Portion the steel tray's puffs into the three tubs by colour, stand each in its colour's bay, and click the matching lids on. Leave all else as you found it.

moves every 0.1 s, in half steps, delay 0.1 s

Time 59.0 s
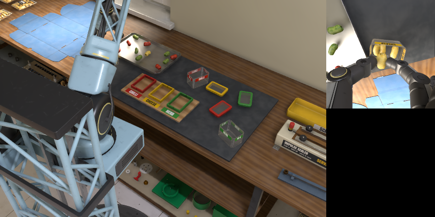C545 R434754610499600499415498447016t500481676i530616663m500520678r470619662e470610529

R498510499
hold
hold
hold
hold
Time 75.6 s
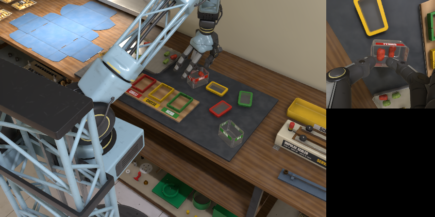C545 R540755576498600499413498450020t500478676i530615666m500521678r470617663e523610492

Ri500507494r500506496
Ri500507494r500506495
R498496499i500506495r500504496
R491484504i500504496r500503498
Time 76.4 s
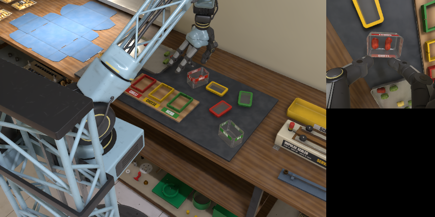C545 R534750579498600499412498452028t500473676i530624657m500525678r470624657e520607493

R404496557499510497500
R396500560499510497500
R395500562501512498500
R397498561502514501500
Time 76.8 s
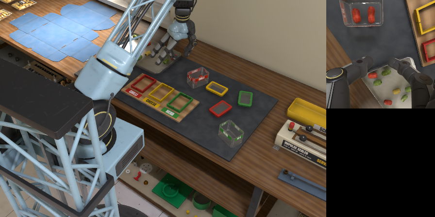C545 R514749591499600499409499459028t500473676i530625657m500525678r470624657e510606502

R397500561500514500500
R396500560501514498500
R396500560501514498500
R396500560501514498500
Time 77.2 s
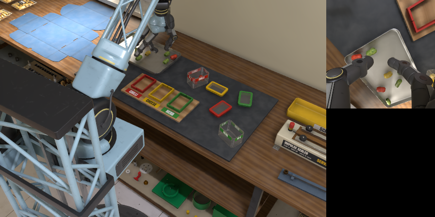C545 R492749604500600500405500469028t500473676i530625657m500525678r470624657e498607513

R398500559501514498500
R396500560501514498500
R396498560503514499500
R396500560500514500500
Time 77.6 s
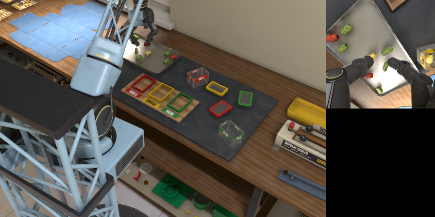C545 R470749616501600500402501479028t500473676i530625657m500525678r470624657e484611524

R397502561501512498500
R405510556501512498500
R415520550503512499500
R437532537502512501500
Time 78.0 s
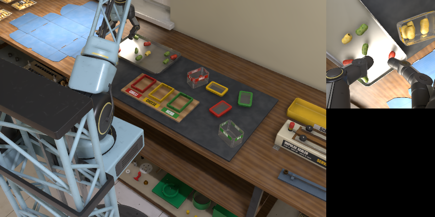C545 R449750628502600500401502488028t500473676i530625657m500525678r470624657e471617533

R460542524500510500500
R480540512501506498500
R491530504
R497514501502502501500
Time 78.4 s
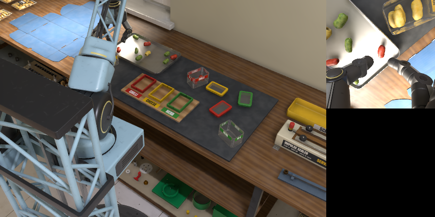C545 R441759633502600499400502495028t500473676i530625657m500525678r470624657e463625540

R503504499
hold
hold
R499516497
